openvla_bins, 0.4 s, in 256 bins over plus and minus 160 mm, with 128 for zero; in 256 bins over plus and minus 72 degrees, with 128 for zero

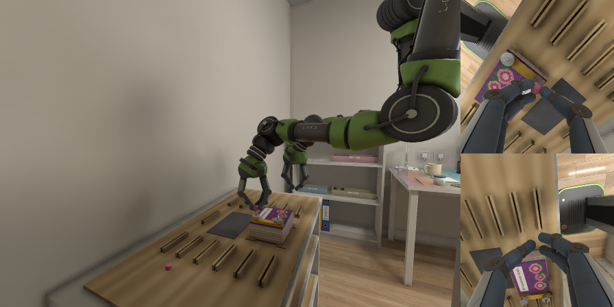R 251 125 818, 3 99 11, 85 3 -52, 4, tips 0 -11 145, 12 10 147, -12 10 146. L 78 160 665, 7 100 4, -99 8 -11, 6, tips 0 12 145, 12 -13 147, -12 -9 145. Base. Camera 357, -3 -99 -11

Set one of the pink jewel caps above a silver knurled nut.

128 128 128 128 128 128 8 128 128 128 128 128 128 128 128 128 128 133 129 128 128 128 0 128 128 128 128 128 128 128 128 128 128 128 128
